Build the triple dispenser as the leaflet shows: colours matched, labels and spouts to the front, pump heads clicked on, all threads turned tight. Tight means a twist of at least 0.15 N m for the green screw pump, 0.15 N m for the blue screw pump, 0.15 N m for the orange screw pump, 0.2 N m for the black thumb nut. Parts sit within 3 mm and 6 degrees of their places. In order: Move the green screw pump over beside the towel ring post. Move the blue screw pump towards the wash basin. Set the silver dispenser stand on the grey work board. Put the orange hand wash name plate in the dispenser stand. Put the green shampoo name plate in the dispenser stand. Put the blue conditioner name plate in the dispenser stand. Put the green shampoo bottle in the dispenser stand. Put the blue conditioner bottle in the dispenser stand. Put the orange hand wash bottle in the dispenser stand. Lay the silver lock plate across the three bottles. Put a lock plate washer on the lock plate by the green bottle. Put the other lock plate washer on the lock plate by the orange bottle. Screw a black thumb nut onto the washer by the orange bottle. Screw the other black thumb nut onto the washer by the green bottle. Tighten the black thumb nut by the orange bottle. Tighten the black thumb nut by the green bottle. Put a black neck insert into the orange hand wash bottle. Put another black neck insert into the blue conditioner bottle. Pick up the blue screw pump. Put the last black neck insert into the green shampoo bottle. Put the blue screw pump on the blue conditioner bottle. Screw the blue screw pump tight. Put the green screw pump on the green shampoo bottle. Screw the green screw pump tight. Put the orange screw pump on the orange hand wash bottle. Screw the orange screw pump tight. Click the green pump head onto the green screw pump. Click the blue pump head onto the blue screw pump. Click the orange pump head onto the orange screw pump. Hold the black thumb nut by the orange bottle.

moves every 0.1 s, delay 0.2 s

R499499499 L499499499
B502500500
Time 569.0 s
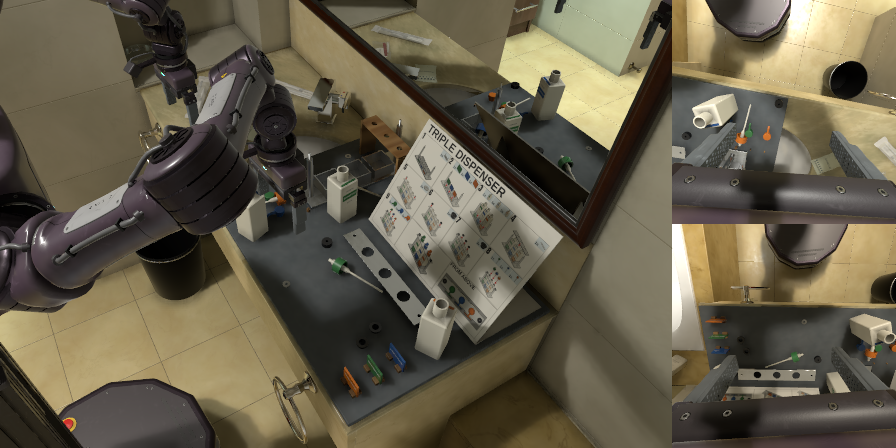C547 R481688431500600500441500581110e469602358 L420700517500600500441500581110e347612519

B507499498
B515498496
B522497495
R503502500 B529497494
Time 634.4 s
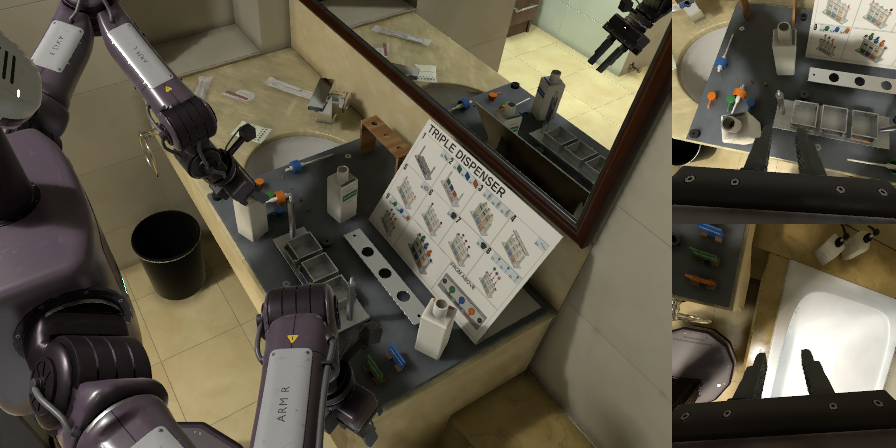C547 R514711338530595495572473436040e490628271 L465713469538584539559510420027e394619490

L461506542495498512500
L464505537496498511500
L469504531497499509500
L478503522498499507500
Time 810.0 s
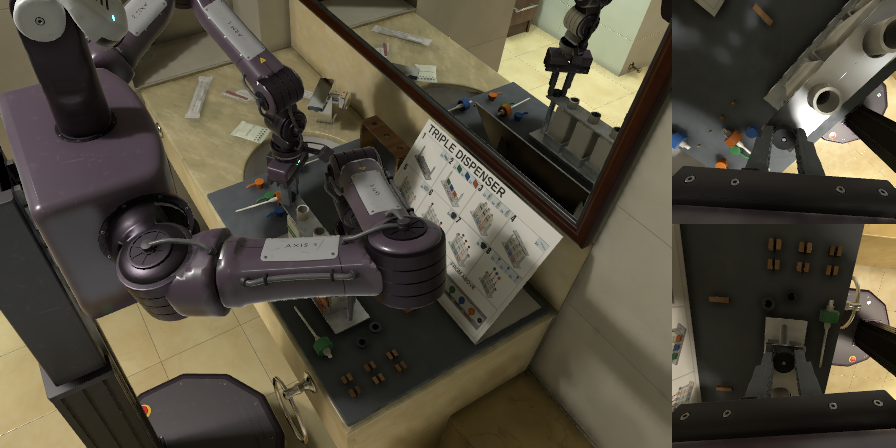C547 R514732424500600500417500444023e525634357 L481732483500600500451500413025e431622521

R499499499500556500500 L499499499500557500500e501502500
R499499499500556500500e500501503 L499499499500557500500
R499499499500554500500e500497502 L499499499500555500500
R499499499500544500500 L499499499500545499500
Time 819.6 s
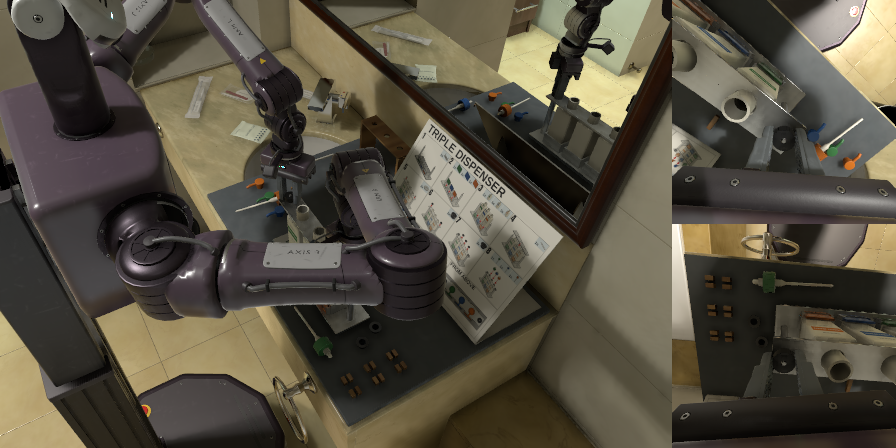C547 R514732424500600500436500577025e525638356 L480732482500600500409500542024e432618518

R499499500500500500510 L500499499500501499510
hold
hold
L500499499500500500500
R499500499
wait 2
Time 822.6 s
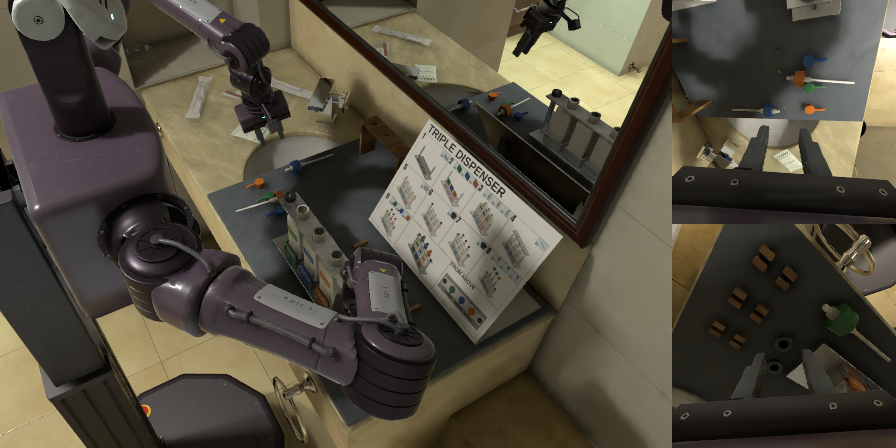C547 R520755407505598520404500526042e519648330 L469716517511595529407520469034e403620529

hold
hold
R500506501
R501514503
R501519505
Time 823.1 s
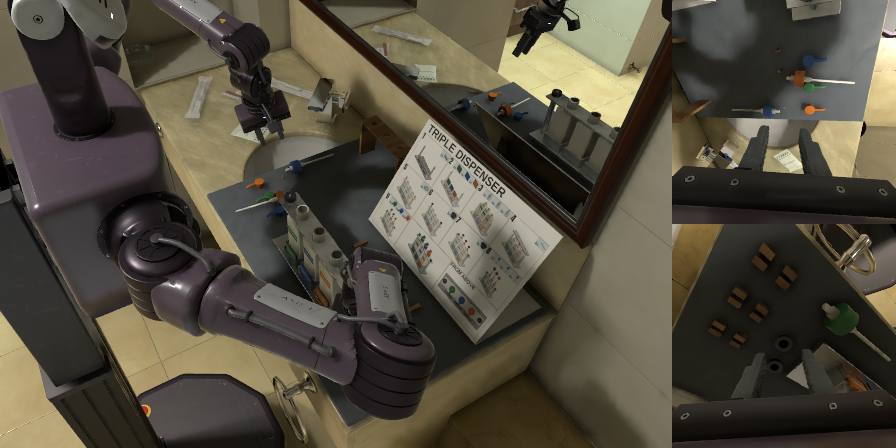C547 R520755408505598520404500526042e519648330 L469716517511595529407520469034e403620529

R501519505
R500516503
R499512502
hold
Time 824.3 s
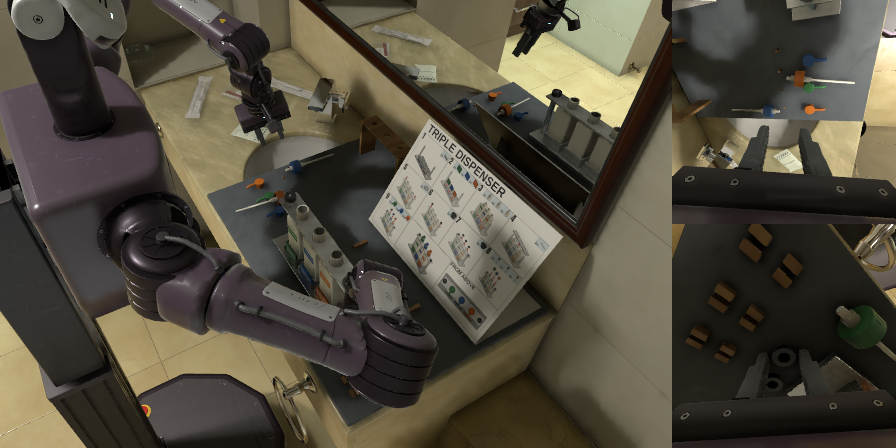C547 R521766410505598520404500526028e521653336 L469716517511595529407520469034e403620529

hold
R499494500
R500484499e500492498
R501470497e498485492
R501456494e495480483
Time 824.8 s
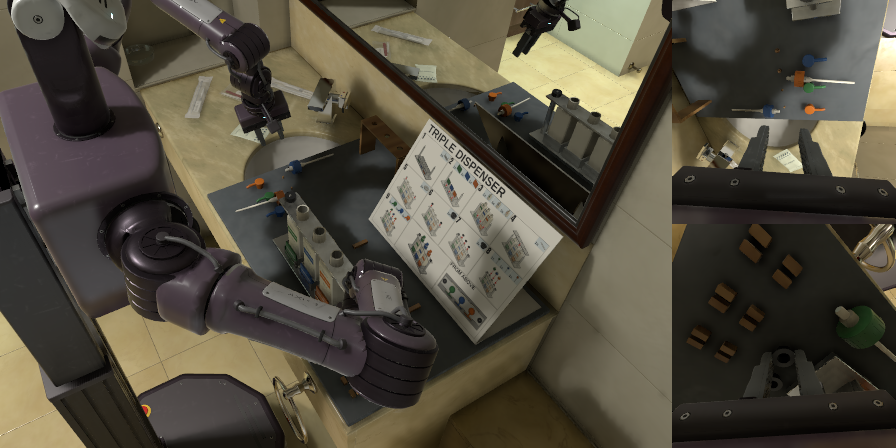C547 R521765410505598520404500526025e521653335 L469716517511595529407520469034e403620529

R502447491e492478479
R504445488e488479477
R504444489499499500500e489480481
R502443491499497500500e489482483
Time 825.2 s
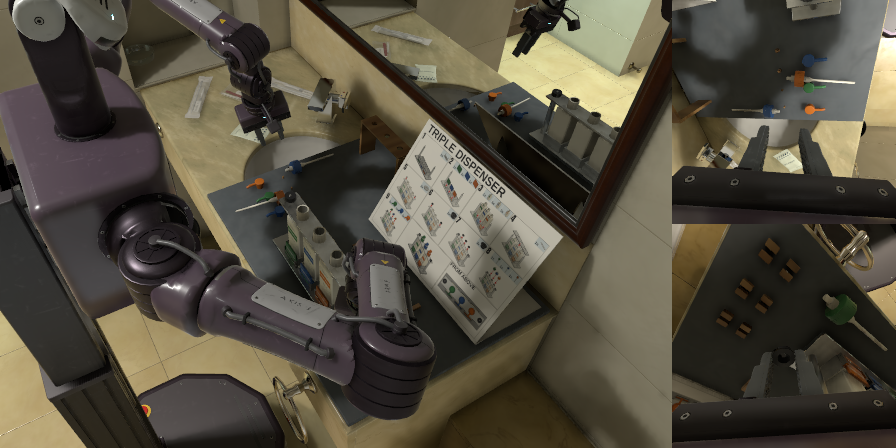C547 R522747408505598520404500526025e518645327 L469716517511595529407520469034e403620529

R497447502499492500500e496482496
R489455518499484500500
R482469534498476501500
R476485546498470501500
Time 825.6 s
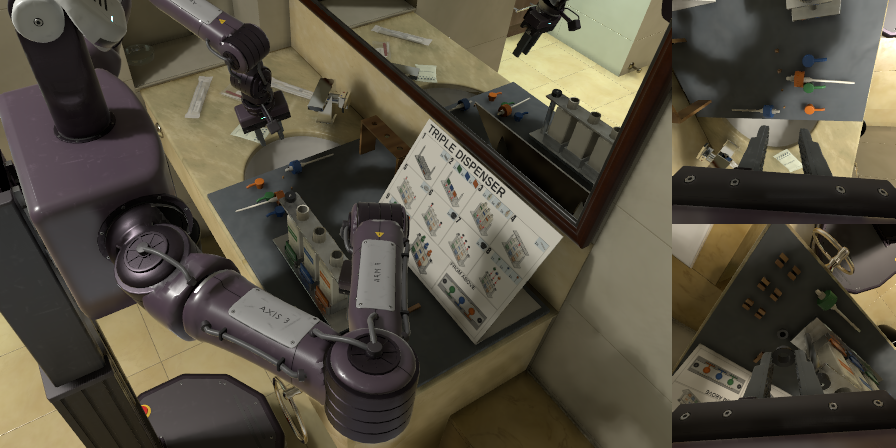C547 R522720406504598521401501517025e514635322 L469716516511595529407520469034e403620529

R474495551500468500500e519487555
R474499550501470501500e514489555
R477503541502475501500
R483510527502482500500
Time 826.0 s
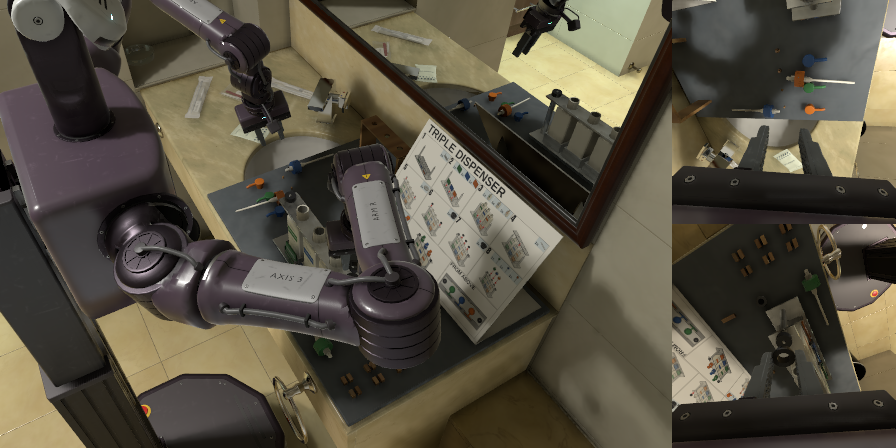C547 R512715427494598518404500472025e522628345 L469717517511595529407520469034e403620529

R490515514502490500500
R497516505501496500500
R500512500
R500505498
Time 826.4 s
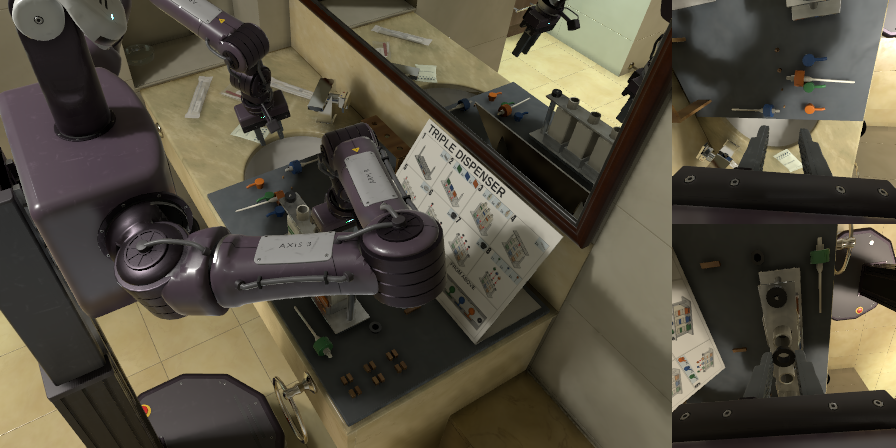C547 R506719438490598518413500451025e524630355 L469716517511595529407520469034e403620529

hold
hold
hold
R500501500
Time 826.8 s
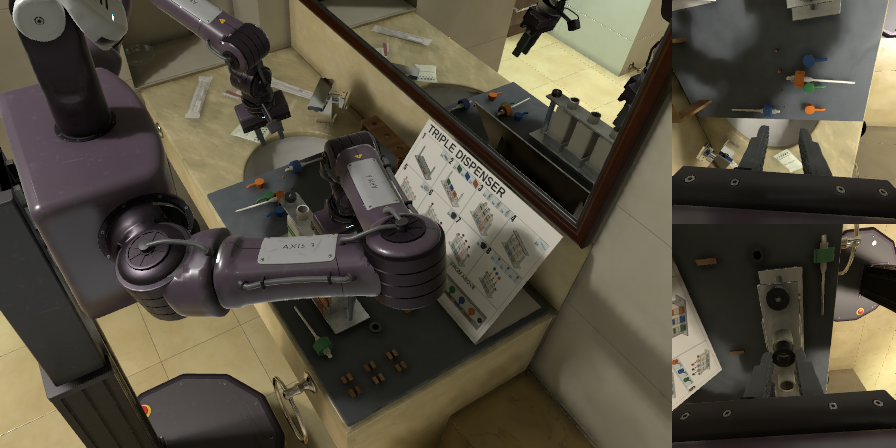C547 R506722438490598518413500450025e524631355 L469716517511595529407520469034e403620529

R500504500
R499506499
R499506499
R499506499
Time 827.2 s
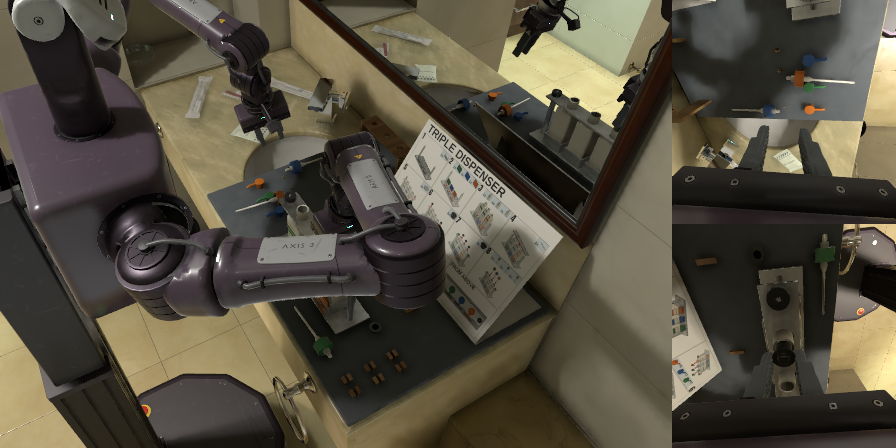C547 R506723438490598518413500451025e525632356 L469716517511595529407520469034e403620529

R499505499
hold
R500500499
hold
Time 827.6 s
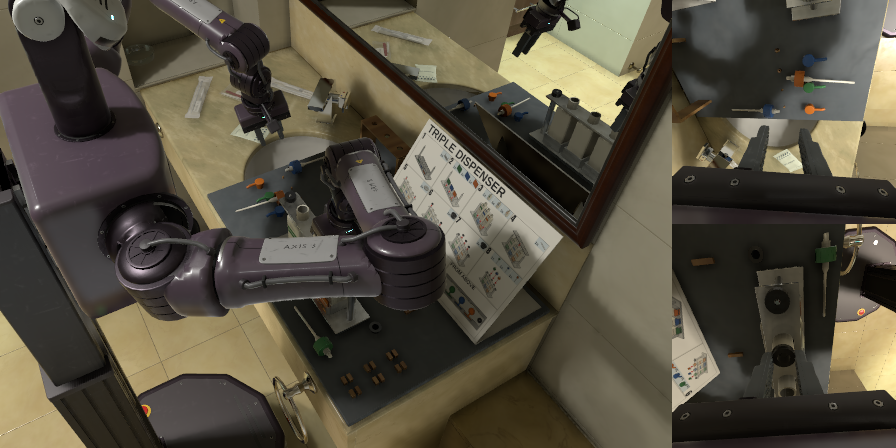C547 R506726438490598518413500451025e525633356 L469716517511595529407520469034e403620529

hold
R499500499
R499501499500500500510
hold
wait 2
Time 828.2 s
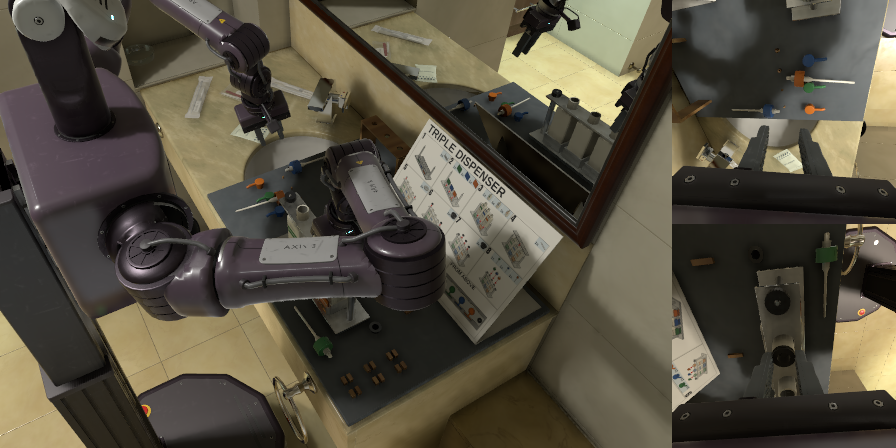C547 R506726438490598518413500451025e525634356 L469716517511595529407520469034e403620529

hold
hold
hold
hold
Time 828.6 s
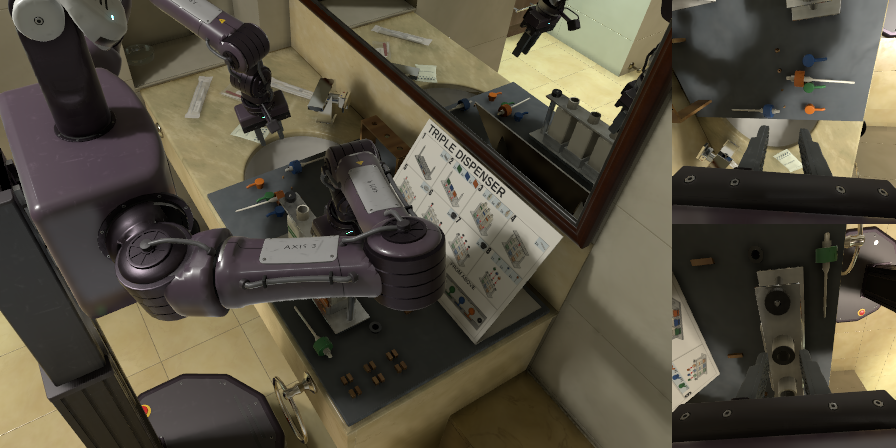C547 R506726438490598518413500451035e525634356 L469716517511595529407520469034e403620529

R501492498
R504485495500498500500
R514487485500495500500e497490486
R525494475500491500507
R534499469501489500500
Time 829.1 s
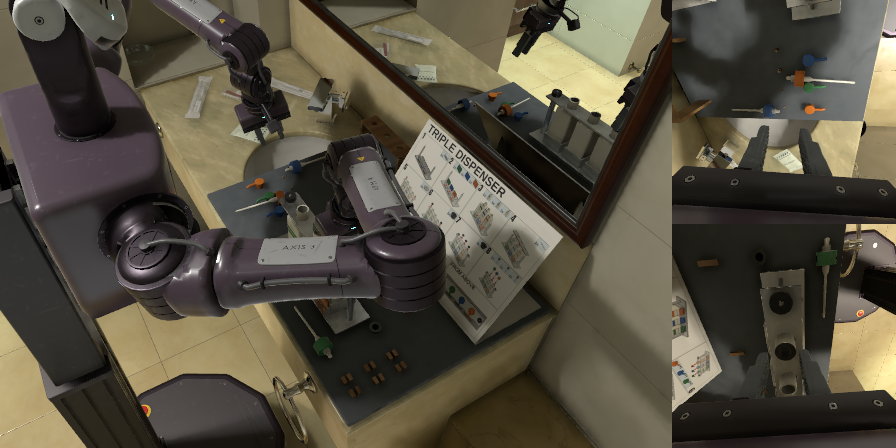C547 R508722437489598517414500448035e525632355 L469717517511595528407520469034e403620529

R537505466500488500500
R533518468500489500500
R527532475500491500500
R516543485500494499500e503515505
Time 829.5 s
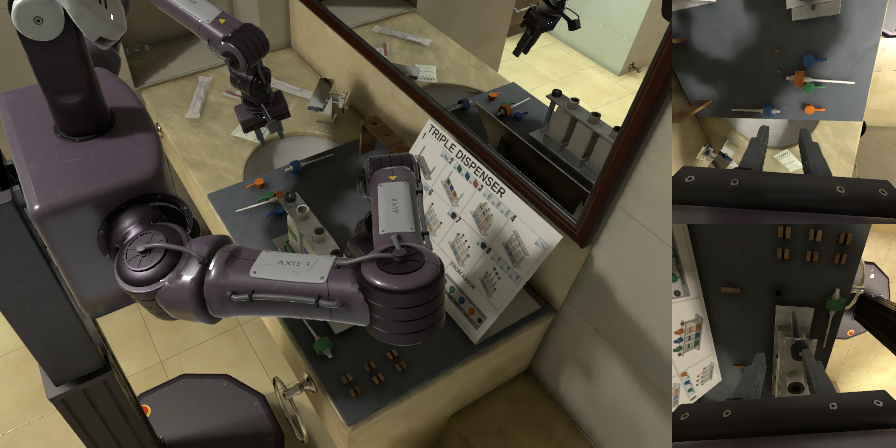C547 R523724423486598516424500435042e522631343 L469716517511595529407520469034e403620529

R506549493e505517511
R500547498
R499541500500500500500
R499530499
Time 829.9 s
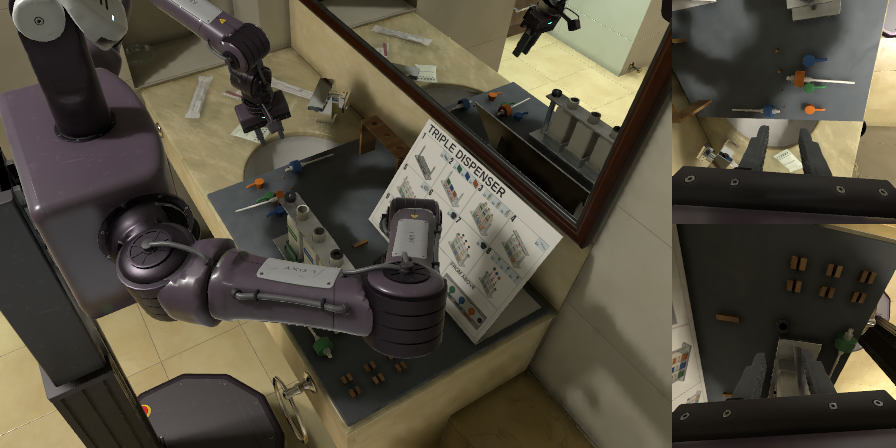C547 R529746418485598515429500429042e524640344 L469716517511595529407520469034e403620529

R499517499
R499507500
hold
hold
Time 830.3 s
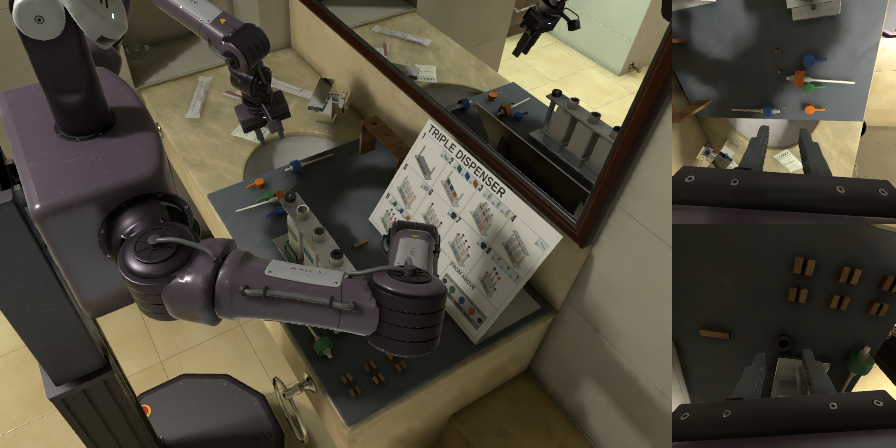C547 R529755417485598515429499429042e524644347 L469716517511595529407520469034e403620529

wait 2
R498506501
R496513502
R496518503
R496519504
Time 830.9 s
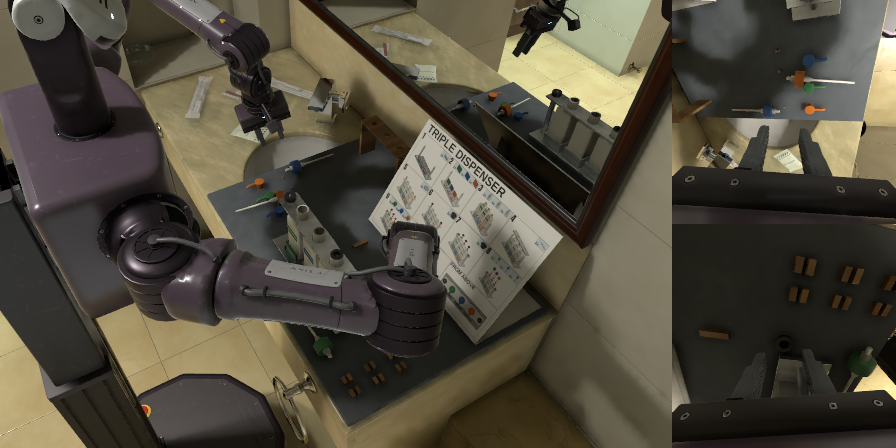C547 R529756418485598515429500429042e525645348 L469716517511595529407520469034e403620529

R496517502500500499500
R497512501
R499505500
hold
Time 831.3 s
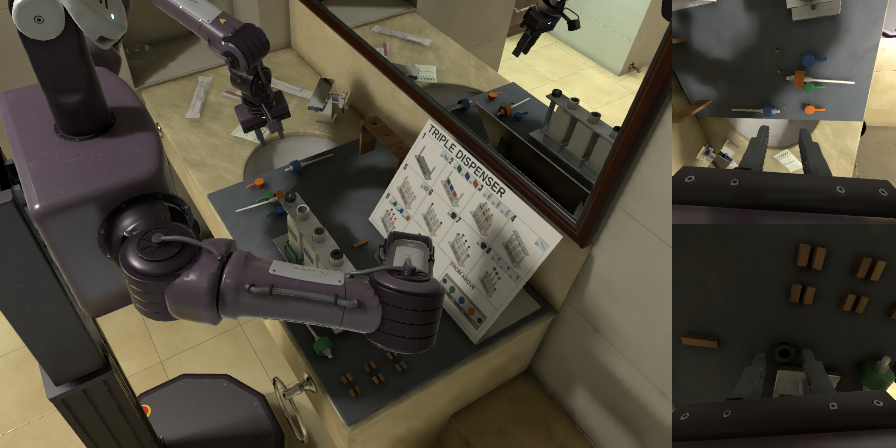C547 R528765419485598514429500429042e525650351 L469716517511595529407520469034e403620529

hold
R499499499500500500460
R499499500500500500460
R499499500500500500460
R499500499500500500462
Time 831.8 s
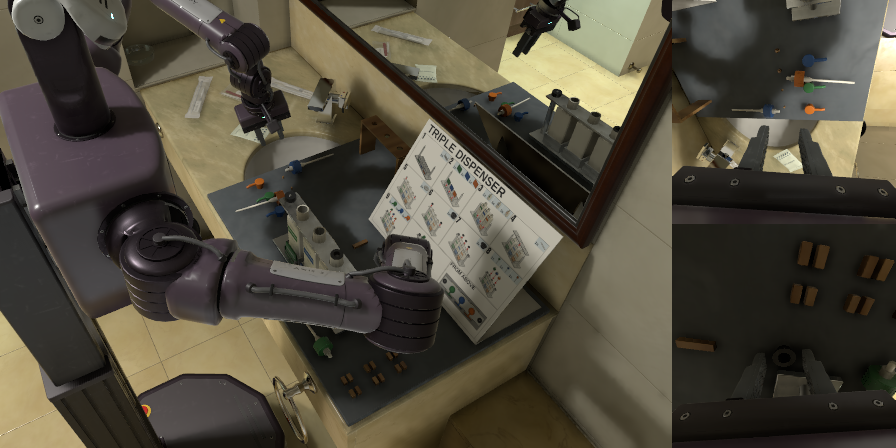C547 R528766419486598514429500429042e525651352 L469716517511595529407520469034e403620529

R499500499
hold
R499494499e501495503
R500484499
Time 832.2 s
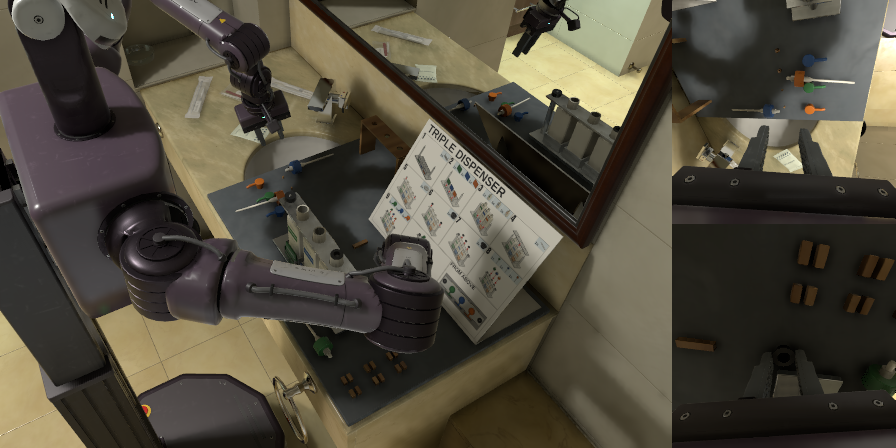C547 R527766420486598514429500429026e525651352 L469716517511595529407520469034e403620529

R502469498
R505456496
R508447496
R510443495e496472486
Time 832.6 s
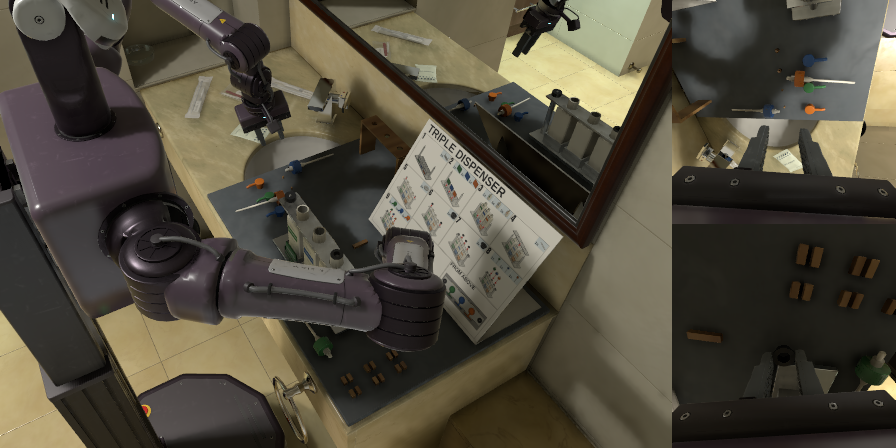C547 R528759419486598515429500429026e525647349 L469717517511595529407520469034e403620529

R510443495e495472489
R508442497e494473490
R499447505500502501500
R485456518500505500500
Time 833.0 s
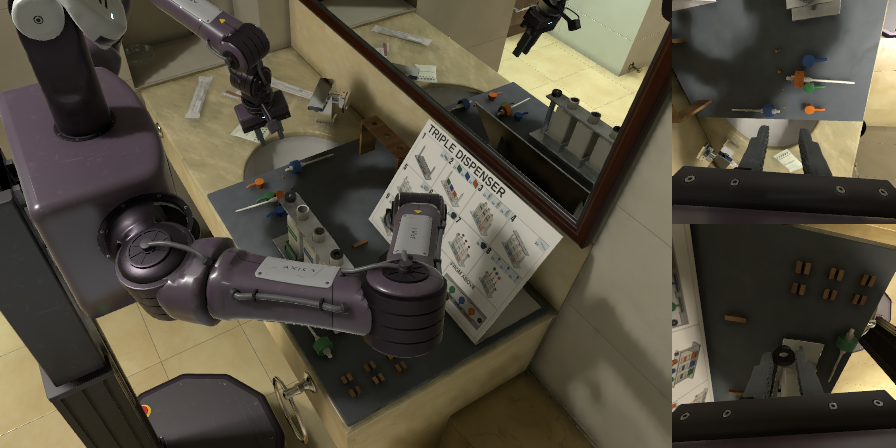C547 R532735417486598515429501429026e523635342 L469716517511595529407520469034e403620529

R472470529499506500500
R463485537499507500500
R458495541500508500500e506497535
R457499541500508500500e505498538
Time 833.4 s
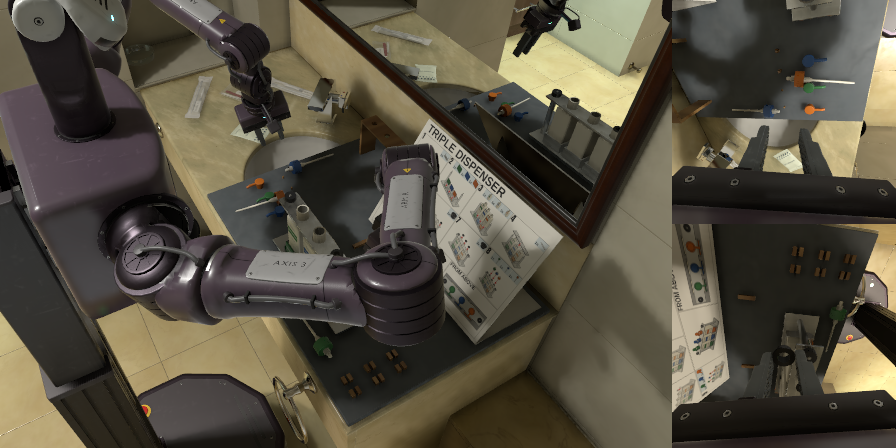C547 R527715424487598516425501434026e522627343 L469716516511595529407520469034e403620529

R457500539501508501500e503500540
R458500538501508501500
R465503532501506500500
R475510523500505500500
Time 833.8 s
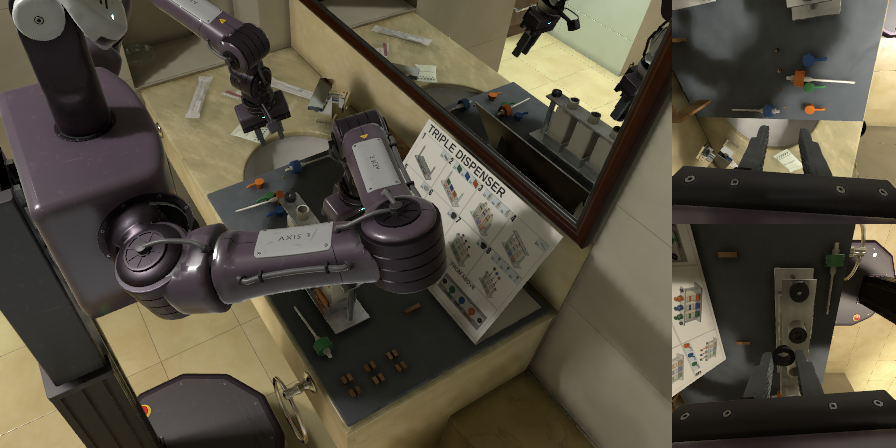C547 R509715443489598516417500444026e524626360 L469717517511595529407520469034e403620529

R486515513
R494516504
R499512498
R500505497
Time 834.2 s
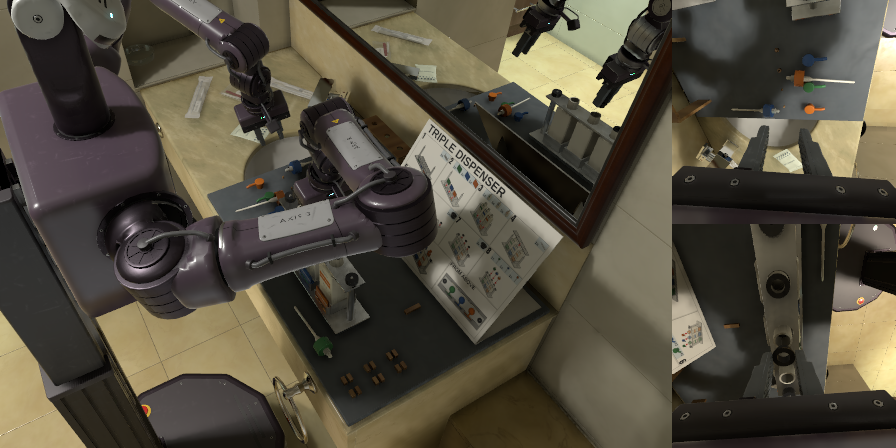C547 R497719454490598517413500450026e523630373 L469717517511595528407520469034e403620529

hold
hold
hold
R500502500
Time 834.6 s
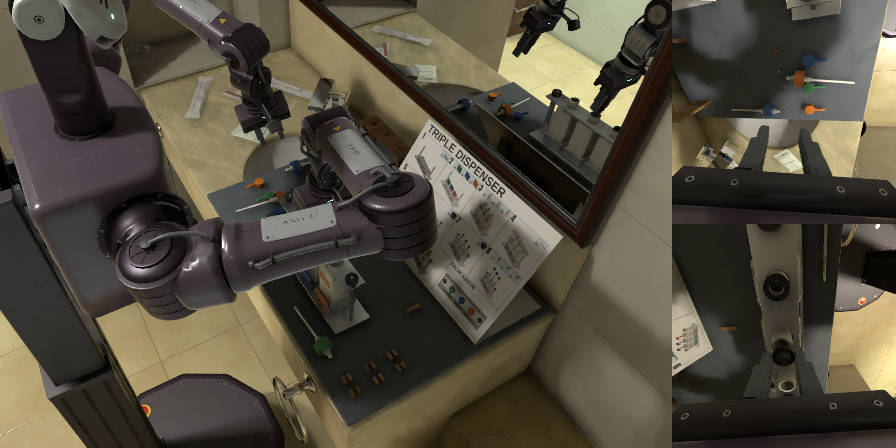C547 R497722454490598517413500450026e524631374 L469716517511595529407520469034e403620529

R500504500
R500505500
R500506499
R499506498
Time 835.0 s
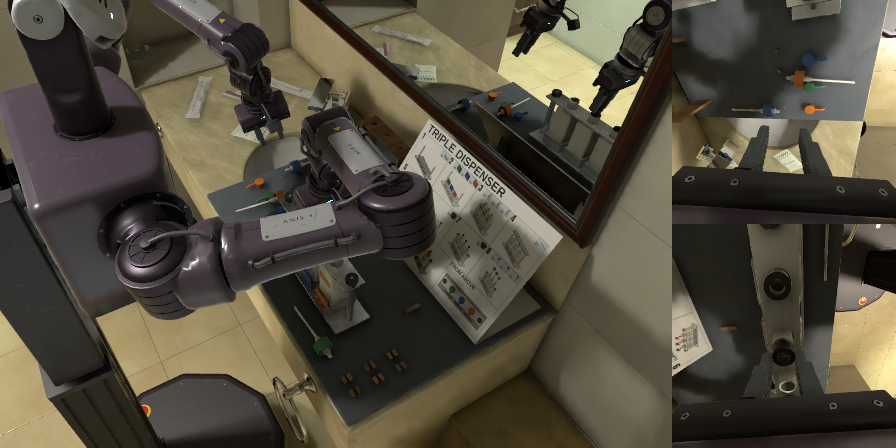C547 R497723454490598517413500450026e524632374 L469717517511595528407520469034e403620529

R499505498
R500503498
hold
hold
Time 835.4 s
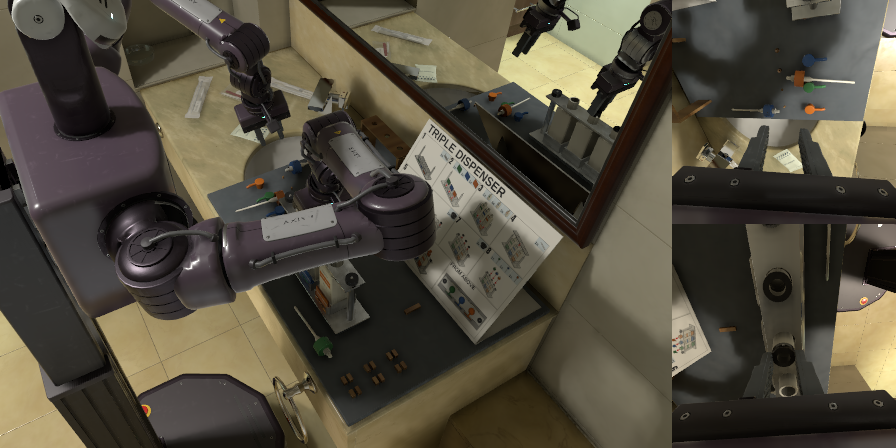C547 R497725455490598518413500450026e524633375 L469716517511595529407520469034e403620529

hold
R499501499
R499502499500500499510
hold
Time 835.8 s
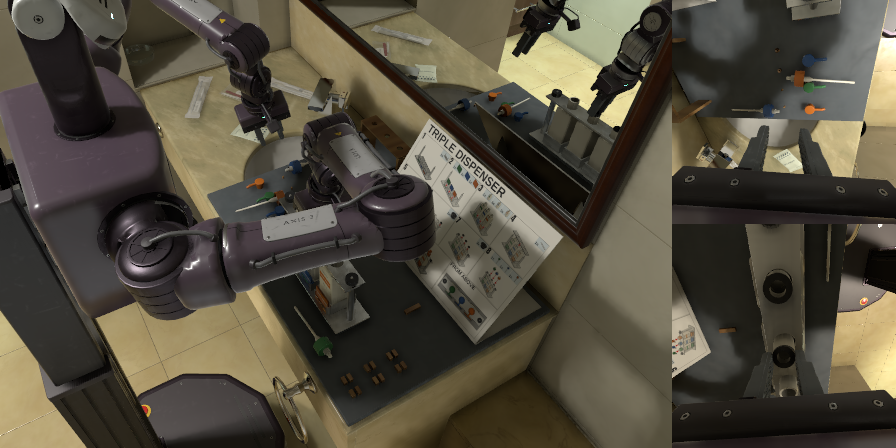C547 R497726455490598517413500450026e524634375 L469717517511595528407520469034e403620529

hold
hold
hold
hold
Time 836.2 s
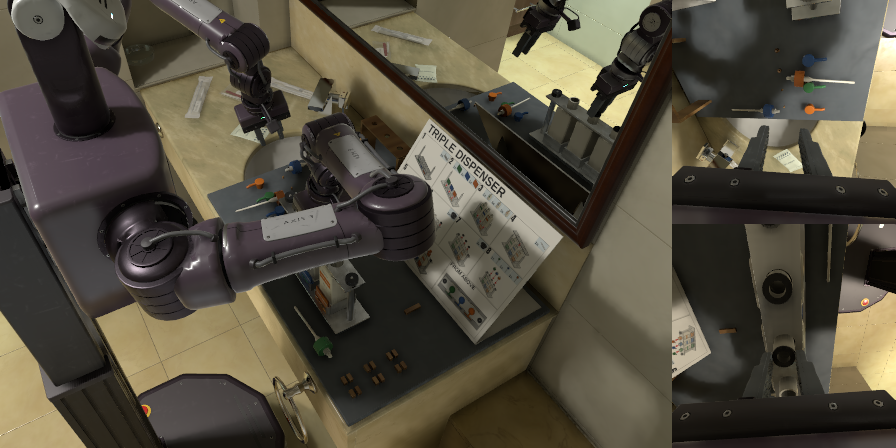C547 R497726455490598517413500450034e524634375 L469717517511595529407520469034e403620529

R500499498
hold
hold
hold
hold
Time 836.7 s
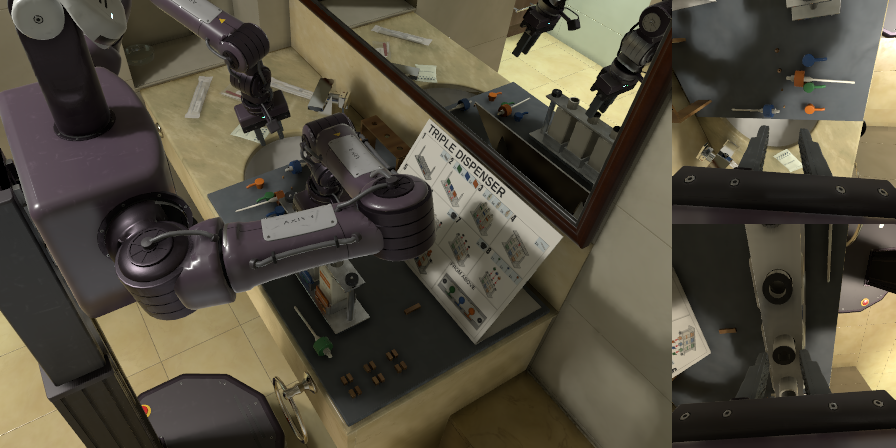C547 R497726455490598517413500450036e524634375 L469717517511595528407520469034e403620529

hold
R500499498
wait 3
R501491496 L500505503500493495520
R505483491500500499500e499488492 L501513507499485489500
R515485477498500496500e500485483 L501522511498476481500e473537511
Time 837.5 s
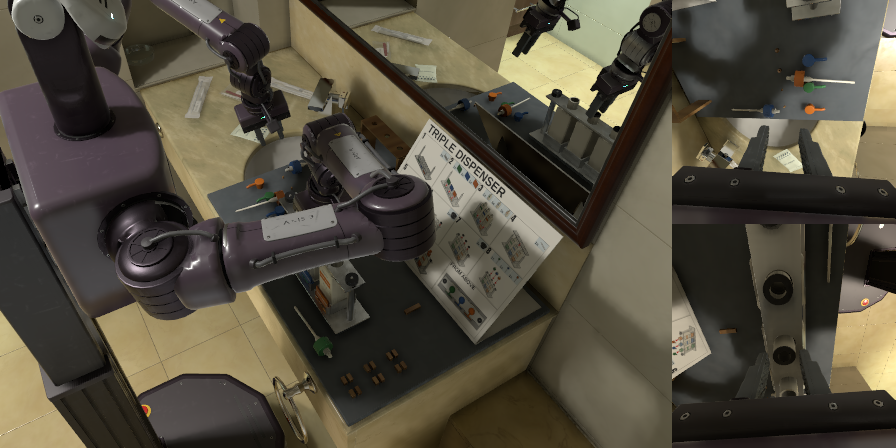C547 R497726454490598517413500450036e524634375 L469717517511595529408521468034e403620529

R525491462496501492500e500487475 L501529516496469475500e461551511
R531494453494501490500e500489469 L501532520493465472500e455545504
R534496449494500490500e499491467 L502532520491465470500e457534498
R535496448494500490500e497492465 L502532519489466469500e459523494
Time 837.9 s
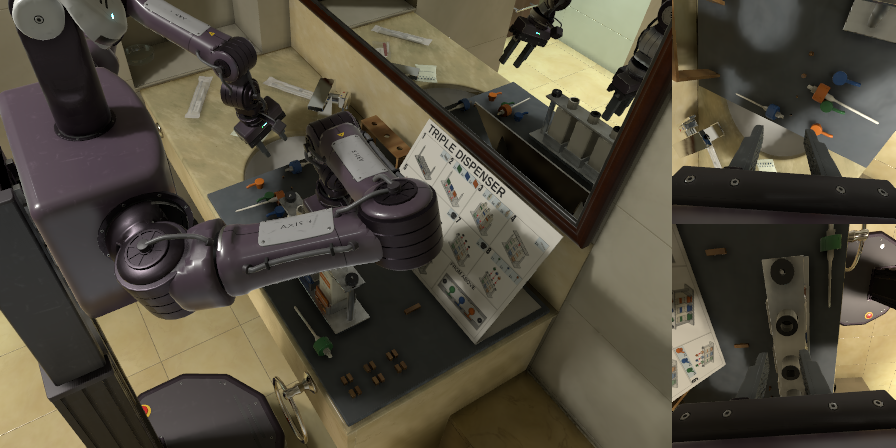C547 R506720442499599513413506451036e524628367 L470728523528591531437542434054e391634533

R536496448494501490500e495494466 L502532520487467469500e467517493
R535496449494501490500e494496467 L501530521486470469500
R534496450494501490500e493499467 L500529520484472470500
R532496453494501490500e492500469 L501527519483475471500e504516500
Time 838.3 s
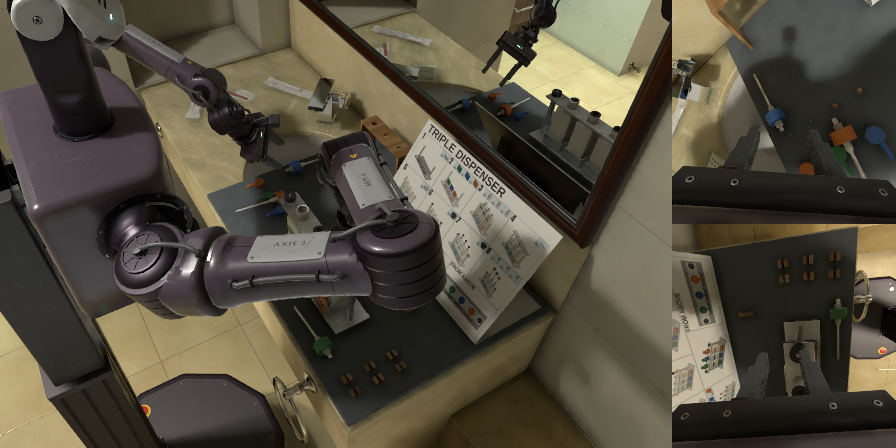C547 R522719420514599505414514450036e522624351 L471743532550579536500541409054e375646531

R530496457495501491500e491501473 L502525517484478473500e507522500
R522496468496500493500 L501518512488485479500e508520500
R513497480497500495500 L500510506492491486500e506512500
R506499489 L500504502496496493500
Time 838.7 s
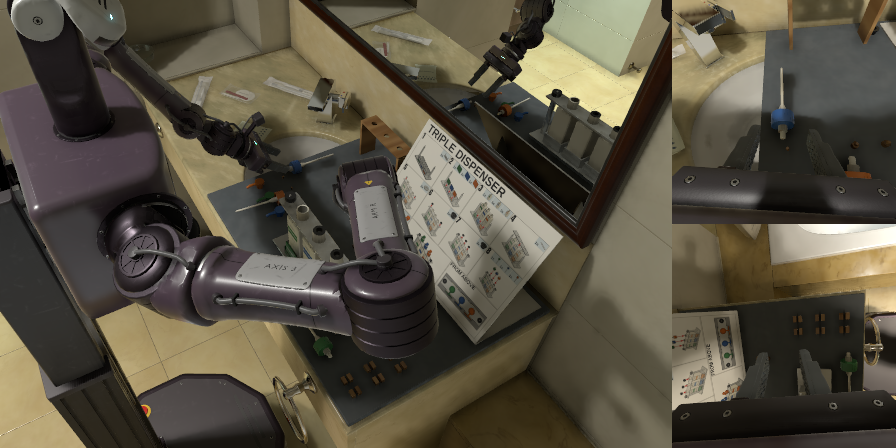C547 R535717400527596497416522450036e518624335 L471755540565565539545509411054e374653531

hold
L500500499500500499500
hold
hold
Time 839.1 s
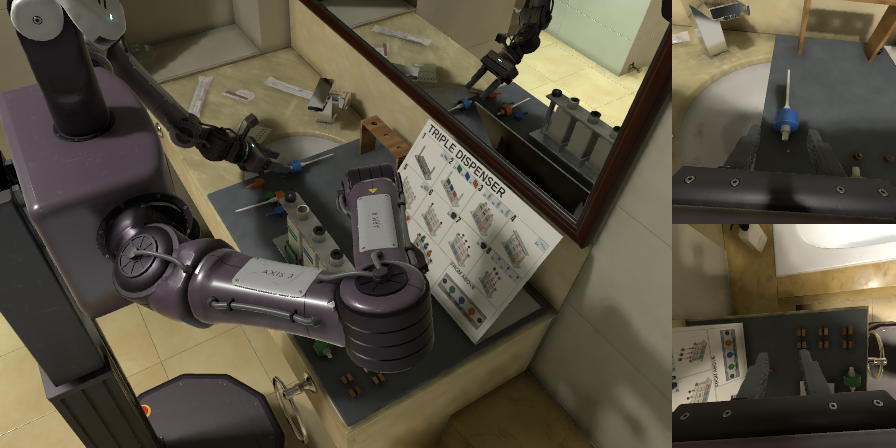C547 R538717397530595495417524449036e517625332 L472757542569561540550500413054e375656530

hold
hold
L500499499
hold
L500499499
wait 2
R499499499 L506504501
L513510504
L516514508
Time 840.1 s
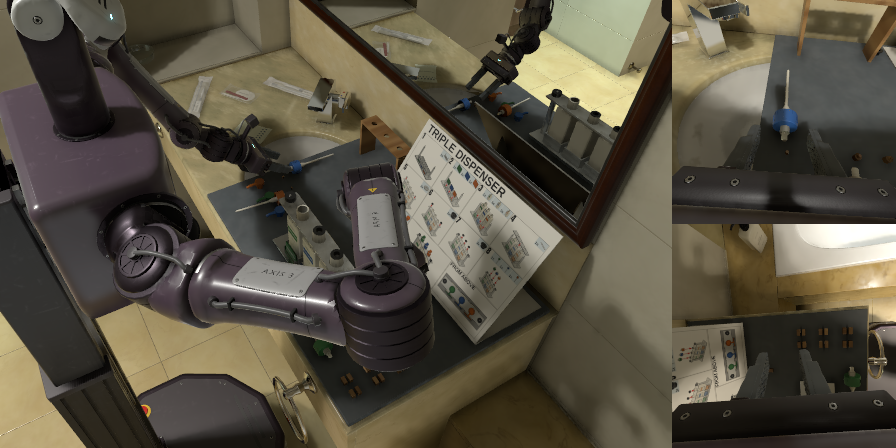C547 R538717397530595495417524449036e517625332 L472757542569561540550500413054e376656531

L517515509
L514512507
L510508505
L504504502
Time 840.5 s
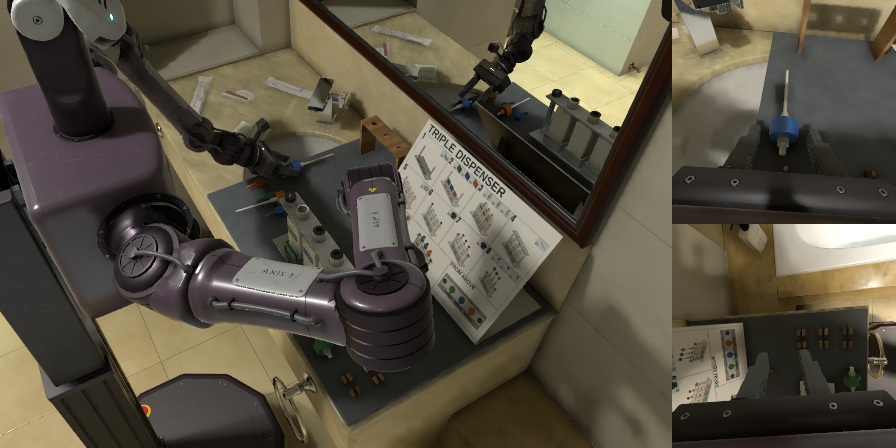C547 R538717397530595495417524449036e517625332 L479763545569561540550500413054e384661531

hold
hold
L499499500
L499499500500500500460
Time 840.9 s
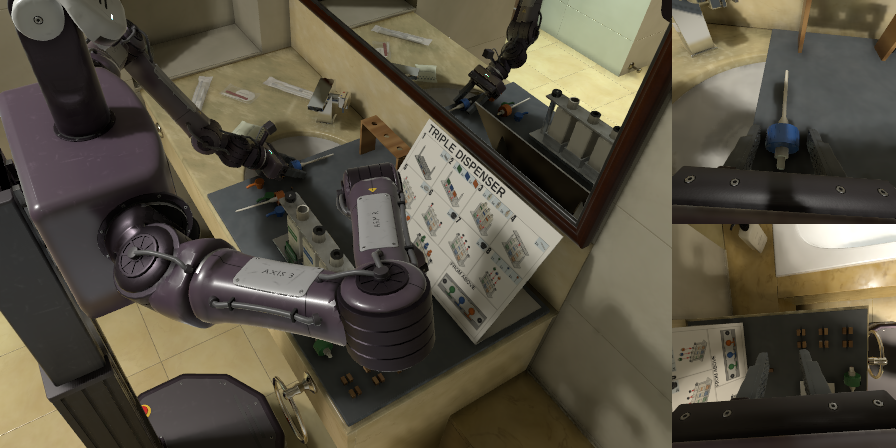C547 R538717397530595495417524449036e517625332 L482765546569561539550500413054e387663531

L500499500500500500460
L500499499500500500460
hold
hold
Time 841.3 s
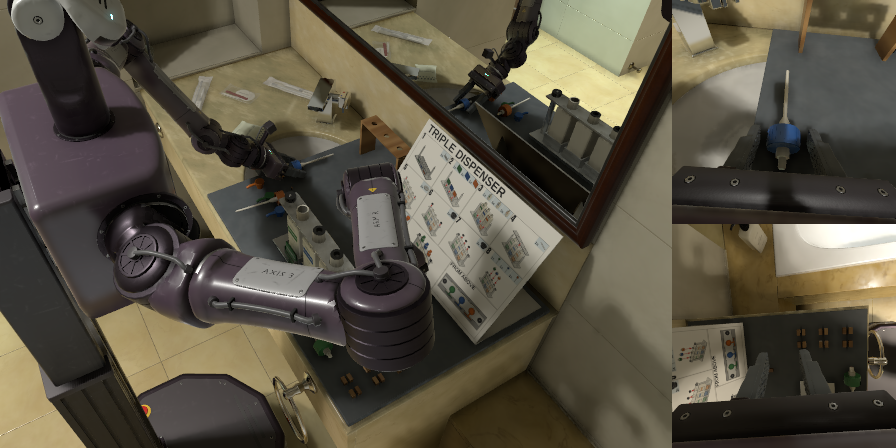C547 R538717397530595495417524449036e517625332 L482765546569561539550500413054e387663531

L499499499500500500460
L499499499500500500465
hold
L500497499
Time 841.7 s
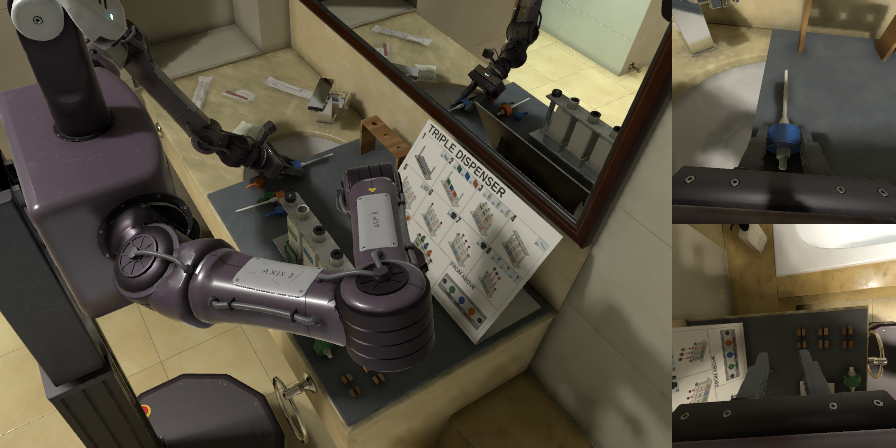C547 R538717397530595495417524449036e517625332 L482765546569561539550500413035e387662531

L500489499
L503480497499500501500
L515476488495501506500
L528475479492502511500
L538477472490503514500
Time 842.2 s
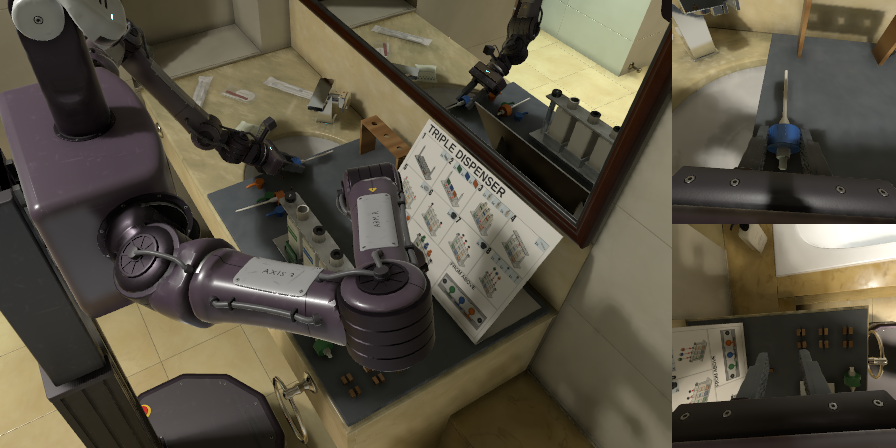C547 R538717397530595495417524449036e517625332 L482761546569562539550499413035e385660532

L541481469488503515500e545491503
L542481468488502516500
L541480468488502517500
L541480467487503516500
